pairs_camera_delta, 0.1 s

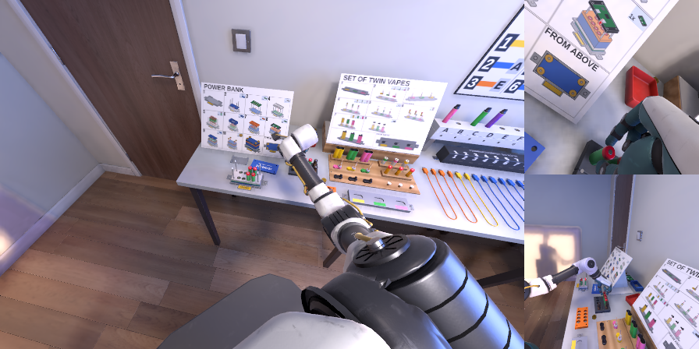R 146 -77 861, -2 66 75, 19 -74 65, 9, tips 15 29 125, 15 63 126, 7 43 74, -10 40 66, -21 39 59. Base. Head -32 47. Camera 646, 2 -66 -75

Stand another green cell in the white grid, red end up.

position x=+0 y=+0 z=+0 grip=-6 thumb thumb_x=+0 thumb_y=+5 thumb_z=+0 index index_x=+1 index_y=-6 index_z=+0 middle middle_x=+0 middle_y=+0 middle_z=+0 ring ring_x=+0 ring_y=+0 ring_z=+0 little little_x=+0 little_y=+0 little_z=+0 | base forward=+0 left=+0 turn_left=+0.0 | head pan=+0.1 tilt=+0.0
